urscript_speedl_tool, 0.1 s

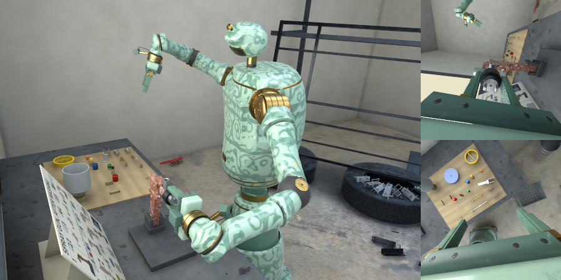R -288 353 1509, -34 94 -7, -19 0 98, 110. L -86 493 784, -52 0 85, -8 100 -5, 41. Base. Camera 708, 2 37 93, 100 -4 0

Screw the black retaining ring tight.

speedl(in_tool([0.000, 0.000, 0.000, 0.00, 0.00, 0.00]), a=5) # right
rq_move(0) # right
speedl(in_tool([0.000, 0.000, 0.000, 0.02, 0.01, 2.00]), a=5) # left
rq_move(252) # left
set_base([0.000, 0.000, 0.00])
